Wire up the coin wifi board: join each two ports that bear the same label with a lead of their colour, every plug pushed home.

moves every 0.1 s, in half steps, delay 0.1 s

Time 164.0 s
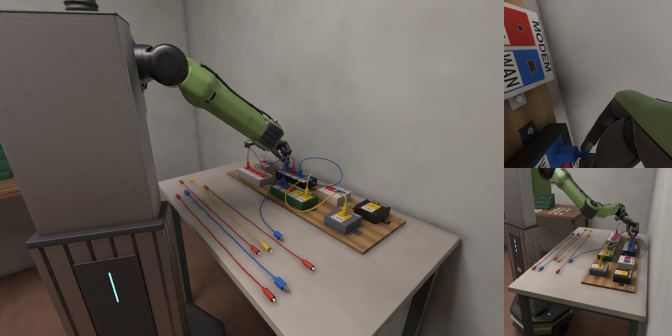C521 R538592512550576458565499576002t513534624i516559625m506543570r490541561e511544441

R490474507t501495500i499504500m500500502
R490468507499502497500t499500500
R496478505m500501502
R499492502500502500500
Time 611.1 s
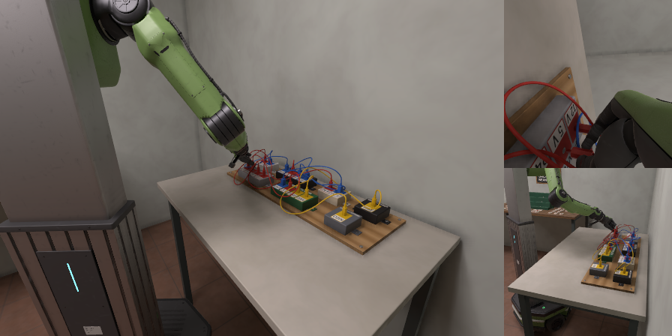C521 R498594511562566541443503582001t515536623i516559625m507545563r490539558e482528407

R501502503
R503504503500502500500
R501506503
R499506502
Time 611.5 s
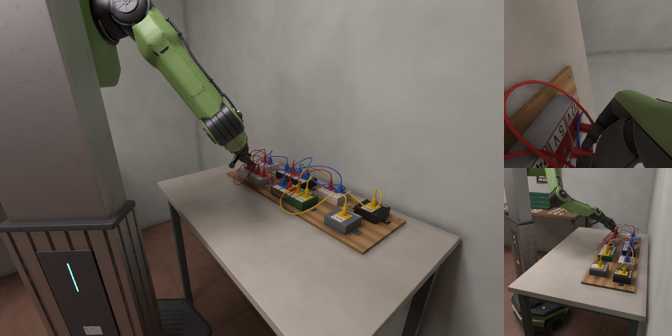C521 R498594512563566541443503582001t515536623i516559625m507545563r490539558e481529407

R499506502
R500506500
R501508498
R502510496
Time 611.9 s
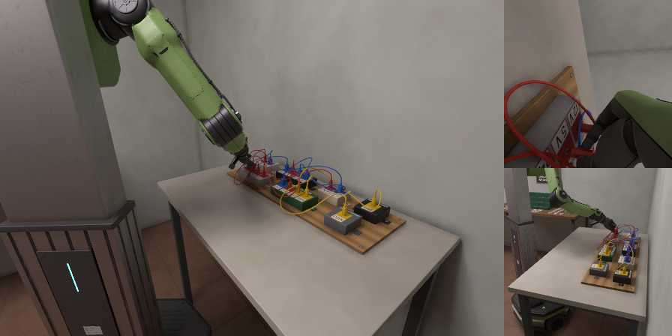C521 R498595512563566541443502582001t514536623i516559625m507545563r490539558e480530408

R504512495499502502500
R505512494
R505512494
hold
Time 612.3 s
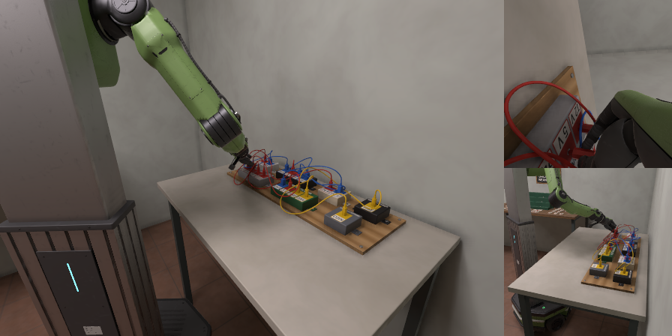C521 R498596512562566541444502583000t513537623i516559625m507545563r490539558e480530408

hold
R503504497500500500500
R501498498500498500500
R500490500
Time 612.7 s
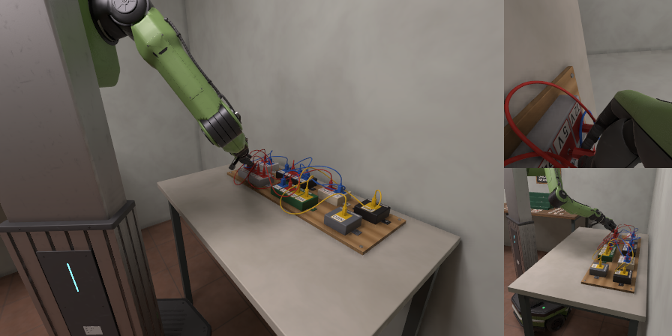C521 R498596512562566542443501582000t514537623i516559625m507545563r490539558e480529408

R500484500
R500486500
hold
hold
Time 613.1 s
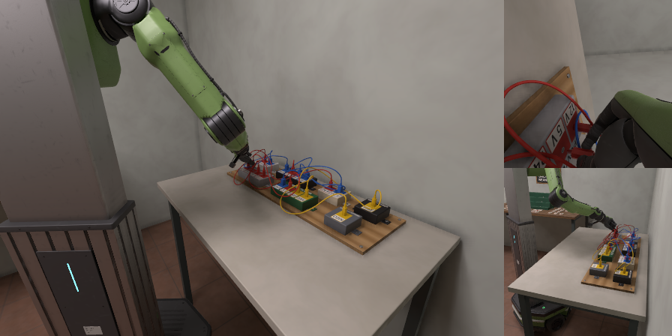C521 R498593512562566542443502582000t515537623i516559625m507545563r490539558e482528407

hold
hold
hold
R498502499501498498500
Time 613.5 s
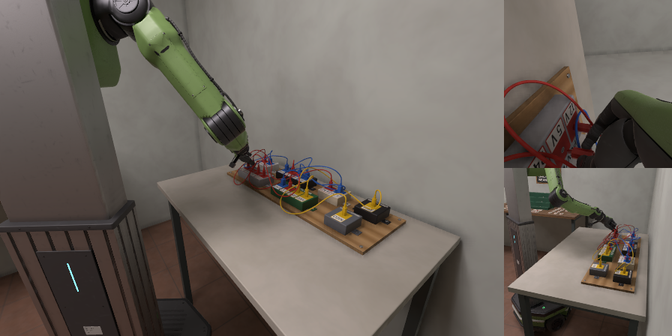C521 R498593512562566542443502582000t515537623i516559625m507545563r490539558e482528407

R499506497501496498500
R499508497
R498510499
R499508502
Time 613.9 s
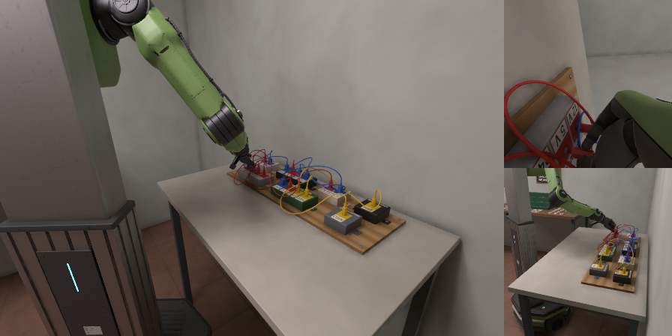C521 R498595512562566543442502581000t514537623i516559625m507545563r490539558e481529407

R500506500500500500500
R501506498
R503508497
R504510495
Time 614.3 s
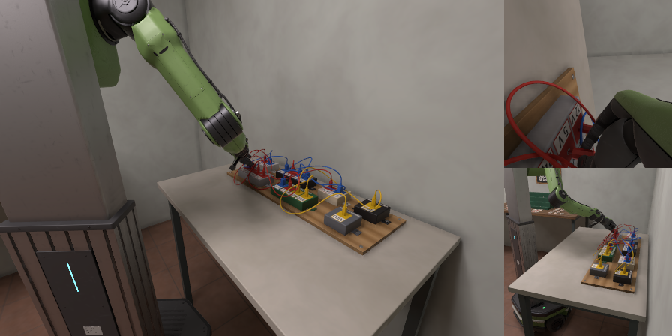C521 R498596512562565543442501581000t514537623i516559625m507545563r490539558e480529407

R504512495
hold
hold
hold
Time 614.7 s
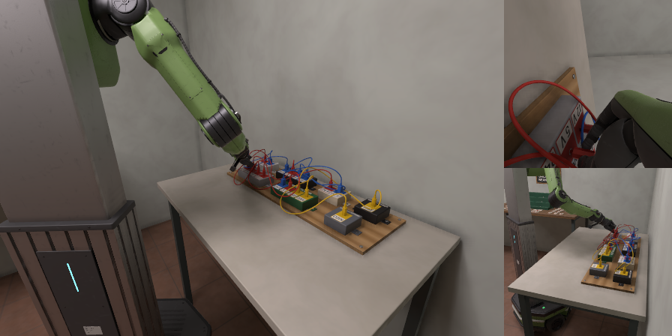C521 R498596512562565544441501581000t513537623i516559625m507545563r490539558e480529407

hold
R501502498t503489501i499508500m499499512r501501508
R500498500500500500500t503487501i499510500
R500498500t503486501i498511500
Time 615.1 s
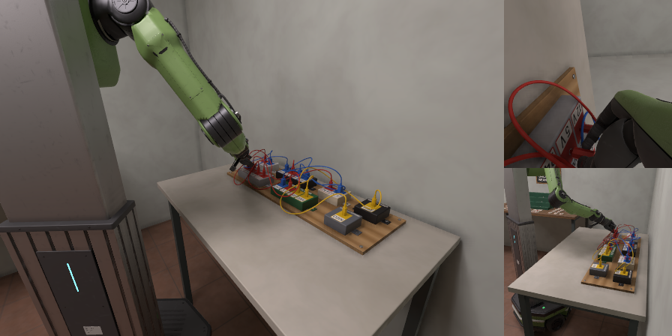C521 R498596511562565543442501581003t515534623i516561625m506543568r490539562e480529407

R500496500t501490501i499504501m500500502r500501502
R499488502i500499501m500500501
R500480504502498501500
R502478505t499499501
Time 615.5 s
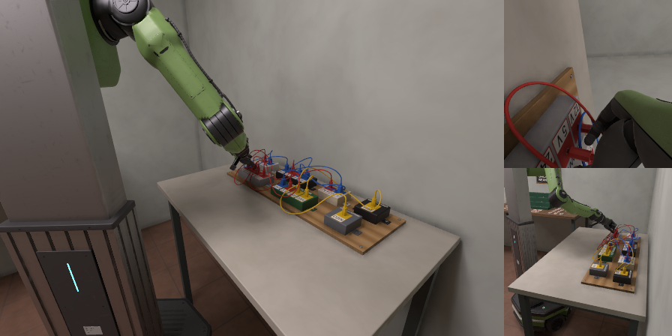C521 R498594512561565544441501581018t517522625i515568626m506543574r490540566e482528407

R503478503t499500500
R501486503t498501500
R500494500t498502500
Rt497502500
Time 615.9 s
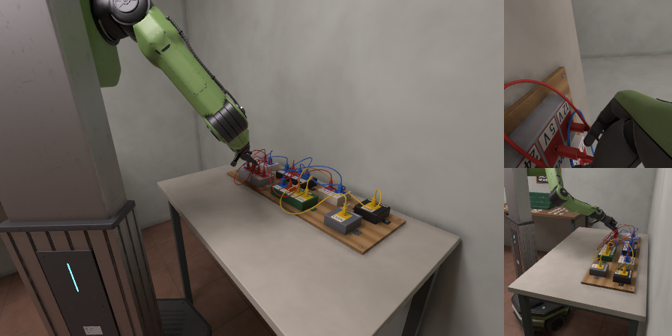C521 R498591513561565545441500581016t517524625i515567626m506543575r490540566e484527407

hold
Rt497501500
Ri500498500
R500502500t499505500i500493500
R499506502t500505500
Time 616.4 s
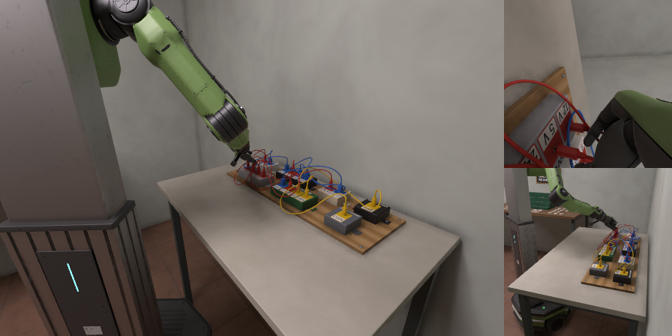C521 R498591513561565545441500580011t515528625i515565626m506544575r490540566e484527407

Rt500505500i500493500
R502502501500500500500t500505500i500493500
Rt500505500i501493500
R500500500t500505500i501492499
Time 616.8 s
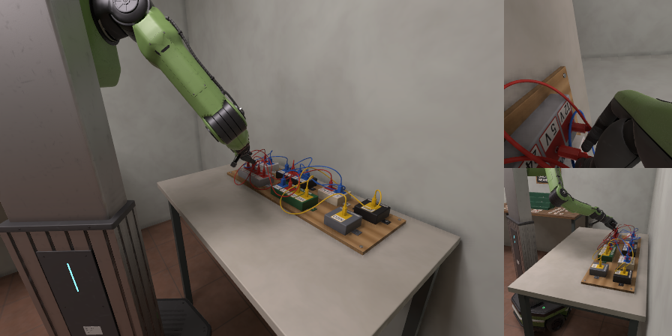C521 R499592513561565545441500581001t515534625i516557626m506544575r490540566e483527407

Rt500500499
Rt501506498i502492497m500500499
Rt501511497i502488496m500500497r500500498
Rt501515495i502486494r500500497
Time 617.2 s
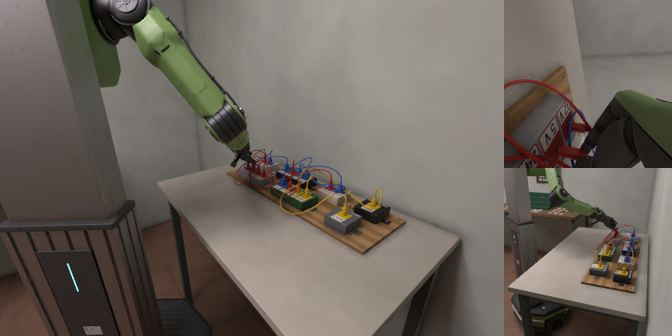C521 R499592513561565545441500581000t515534624i517553626m506544574r490540566e483527407

Rm500500497
R499502497t501514495i502485494m500500497r500500497
R500504496m500500497r500500497
R499506493i503486495m500500497
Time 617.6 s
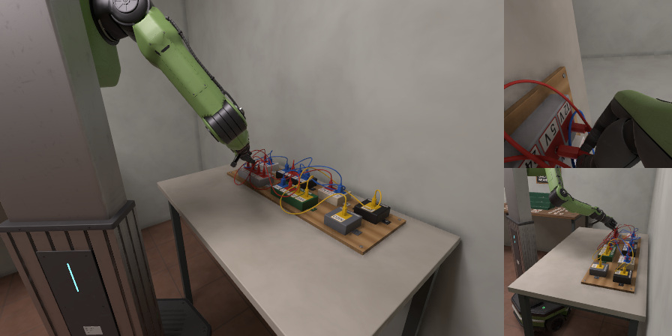C521 R498592513561565545441500580000t515537624i516553626m506544570r490540562e483527407

R502510490t502515495i503484494m500500497r500500497
R504514491500500500500t502517494i503482492m500500497
R506514492i503481492m500500497r500501497
R506514492m500500497
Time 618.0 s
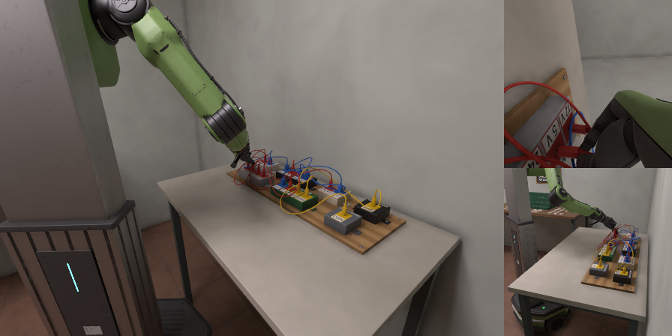C521 R498592513560565547440499580000t515538624i520553626m506544567r490540559e483527407

Rm501500497
Rm500501498r499501499
hold
R508512493
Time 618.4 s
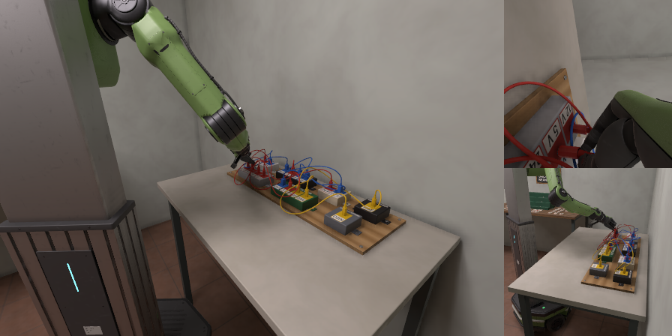C521 R498592512560565547440499580000t513538624i517552625m506544563r490541557e483527407

R510516493m500501499r500501499
R512518492
R514520493
R514520493
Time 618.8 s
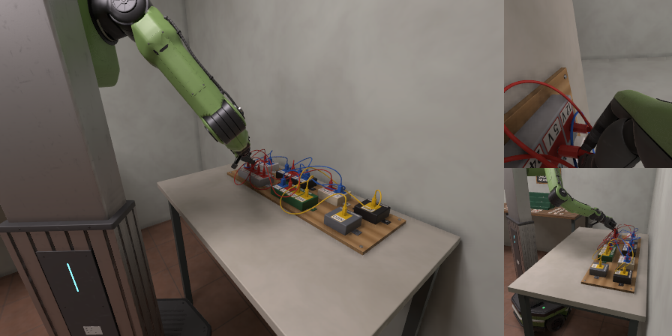C521 R499592512560564547440499580000t513539623i516552626m506546563r490542556e483527407

R512520492496504500500
hold
hold
hold
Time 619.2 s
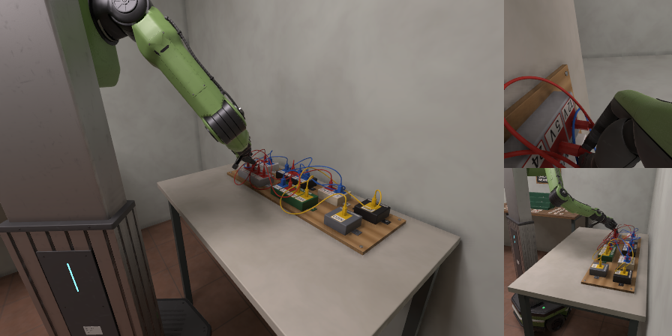C521 R500593513561565546440499580000t514540623i516553626m506546563r490543556e483527407

hold
R506516492
R506518492
R506518492
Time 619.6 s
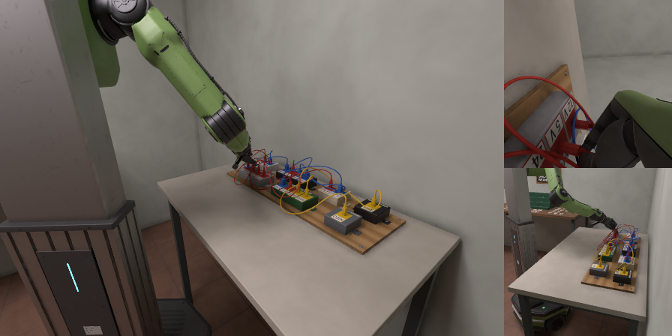C521 R500593513561565546440499580000t514540623i516552626m506546563r490543556e483527407

hold
hold
R500506496497500501500t503511496i503485494m500499501r500500501
R495496498500498500500t502502499i501496498m500501503r500499504
R492492499500496500500t501491501i499509500m500497507r500497507
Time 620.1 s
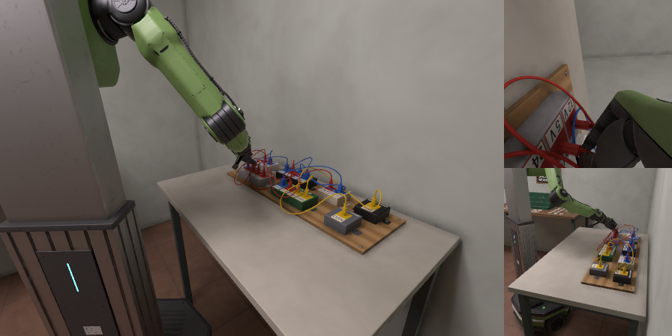C521 R500593513561565546440499580000t515540623i517553626m506545563r490542556e483527407

R490492498t500488501i498514500m500499508r500498507
R489486495500498500500t500487501i498515500m500499505r500499506
R490482493500496500500t500489501i498509500m500500502r500500504
R489476491500494500500i499502500m500500502
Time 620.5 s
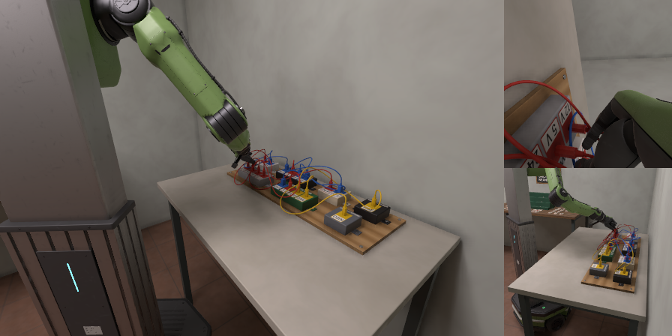C521 R498591512560565547439499579009t515530624i516564626m506544571r490540564e484527406

R486466487499490502500t500495500
R479442479502480505500m500500502
R465426475504466511500t500499500m500500502
R435430475505460518500t500502500
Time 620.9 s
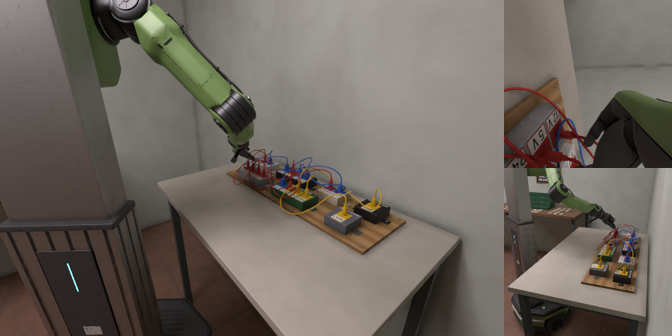C521 R495584510555565552432497574017t515523624i515567626m506544572r490540566e491518403

R407442478507460523500t500504500
R391454475512462527500
R387460468517466530500
R392460462517470530500
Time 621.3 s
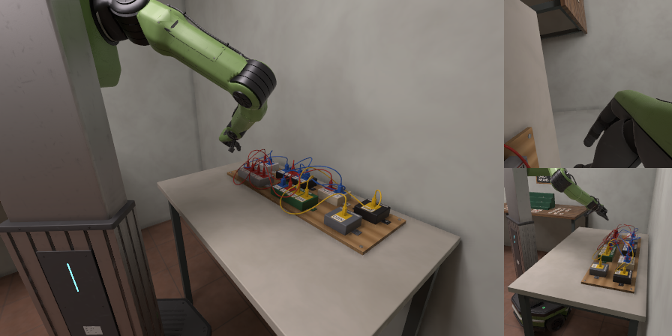C521 R476571505527568568416482551014t515526624i515567626m506543574r490540566e501504401

R406460460516476527500
R444474473511484518500
hold
R500500500
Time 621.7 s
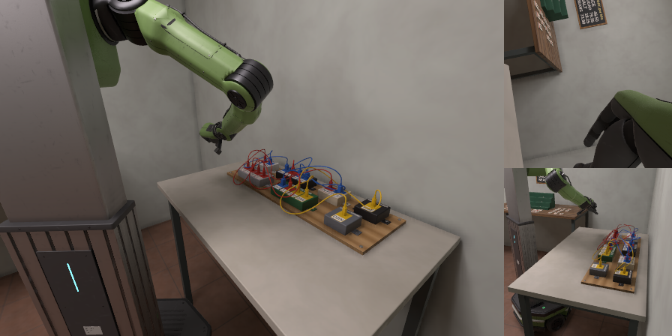C521 R456563498502563578414461533013t515527624i515567626m506543574r490540566e499505395

hold
hold
hold
hold
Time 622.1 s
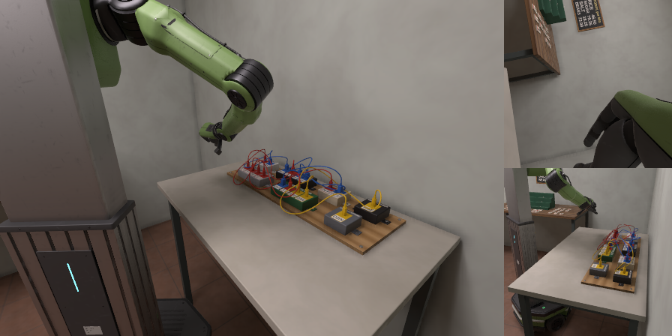C521 R456563498501562578414461532013t515527624i515567626m506543574r490540566e499504395

hold
hold
hold
hold
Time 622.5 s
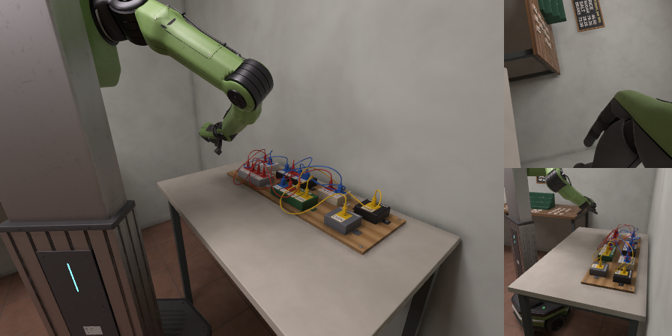C521 R456563498501563578414461532013t515527624i515567626m506543574r490540566e499504395

hold
hold
hold
hold
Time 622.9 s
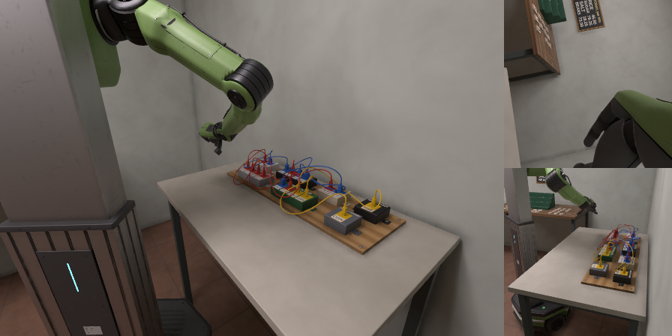C521 R456563498501563578414461532013t515527624i515567626m506543574r490540566e499504395

done
